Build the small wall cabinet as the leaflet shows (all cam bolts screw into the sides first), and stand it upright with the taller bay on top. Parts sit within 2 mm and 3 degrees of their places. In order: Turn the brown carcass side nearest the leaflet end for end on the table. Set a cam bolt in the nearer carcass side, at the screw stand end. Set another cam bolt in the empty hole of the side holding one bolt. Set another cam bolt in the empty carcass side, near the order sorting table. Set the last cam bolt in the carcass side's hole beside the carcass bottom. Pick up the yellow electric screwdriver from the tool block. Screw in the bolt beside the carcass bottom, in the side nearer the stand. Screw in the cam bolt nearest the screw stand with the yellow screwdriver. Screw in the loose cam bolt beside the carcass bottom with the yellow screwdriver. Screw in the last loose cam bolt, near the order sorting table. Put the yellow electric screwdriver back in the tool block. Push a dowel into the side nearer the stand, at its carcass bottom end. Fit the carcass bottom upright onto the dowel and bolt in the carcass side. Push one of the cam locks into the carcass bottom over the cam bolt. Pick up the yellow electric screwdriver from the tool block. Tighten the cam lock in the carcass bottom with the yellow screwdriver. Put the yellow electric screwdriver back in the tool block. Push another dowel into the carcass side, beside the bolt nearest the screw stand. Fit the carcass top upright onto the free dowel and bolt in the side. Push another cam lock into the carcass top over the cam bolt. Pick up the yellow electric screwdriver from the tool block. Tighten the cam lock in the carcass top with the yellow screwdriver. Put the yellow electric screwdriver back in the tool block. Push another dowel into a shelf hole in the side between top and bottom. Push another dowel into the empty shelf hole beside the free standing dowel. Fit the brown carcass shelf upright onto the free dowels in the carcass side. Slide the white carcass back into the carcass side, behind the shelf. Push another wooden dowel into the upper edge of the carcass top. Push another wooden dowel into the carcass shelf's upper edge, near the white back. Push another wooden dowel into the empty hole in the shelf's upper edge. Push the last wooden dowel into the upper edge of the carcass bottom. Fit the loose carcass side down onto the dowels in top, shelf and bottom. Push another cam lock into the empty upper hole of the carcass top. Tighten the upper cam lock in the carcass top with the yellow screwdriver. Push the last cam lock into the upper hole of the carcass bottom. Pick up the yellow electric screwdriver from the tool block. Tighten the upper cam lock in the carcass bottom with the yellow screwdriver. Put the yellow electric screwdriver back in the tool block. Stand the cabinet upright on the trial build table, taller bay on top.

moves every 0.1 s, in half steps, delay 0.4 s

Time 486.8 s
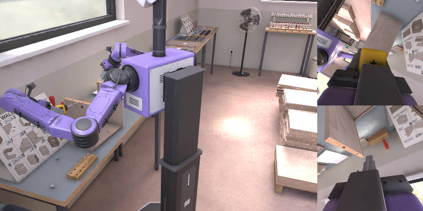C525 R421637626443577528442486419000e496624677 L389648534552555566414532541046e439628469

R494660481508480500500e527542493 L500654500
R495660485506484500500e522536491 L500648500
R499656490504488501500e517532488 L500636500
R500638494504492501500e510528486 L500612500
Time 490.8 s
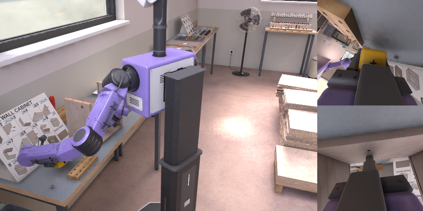C525 R419708616435573523467501406000e505648668 L392705538551554567414534538046e436641476

L509498514
L509500514
hold
hold
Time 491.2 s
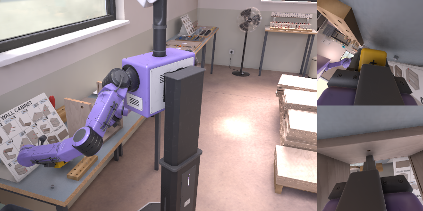C525 R419708616435573523467501406000e505648668 L392705538551554567414534538046e436641476

hold
hold
L511500515
hold
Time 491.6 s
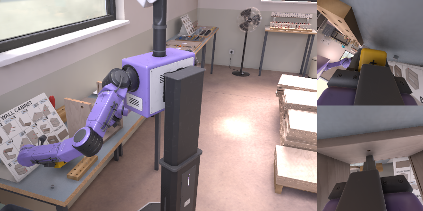C525 R419708616435573523467501406000e505648668 L392705538551554567414534537046e436641476

hold
L509500514
hold
hold
